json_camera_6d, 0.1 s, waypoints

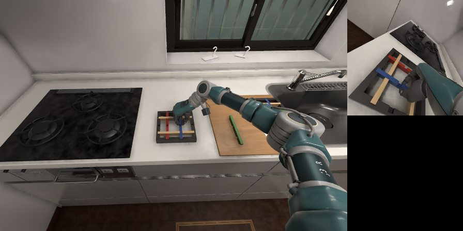R 33 38 740, -3 69 73, -100 -1 -3, 2, tips 16 34 124, 16 56 126, 6 45 64, -10 42 57, -22 41 52. Base. Head -2 47. Camera 596, 0 -68 -74
{"arm": {"position": [0.033, 0.038, 0.740], "rotation": [0.013, 0.728, -0.686, -1.000, -0.009, -0.028], "gripper": 0.002, "thumb": [0.016, 0.034, 0.124], "index": [0.016, 0.056, 0.126], "middle": [0.006, 0.045, 0.064], "ring": [-0.010, 0.042, 0.057], "little": [-0.022, 0.041, 0.052]}, "base": [0.000, 0.000, 0.000], "head": [-0.032, 0.823]}

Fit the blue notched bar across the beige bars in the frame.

{"arm": {"position": [0.033, 0.036, 0.737], "rotation": [0.012, 0.727, -0.686, -1.000, -0.009, -0.028], "gripper": 0.005, "thumb": [0.015, 0.031, 0.124], "index": [0.016, 0.059, 0.126], "middle": [0.006, 0.045, 0.064], "ring": [-0.010, 0.042, 0.058], "little": [-0.021, 0.041, 0.052]}, "base": [0.000, 0.000, 0.000], "head": [-0.029, 0.824]}
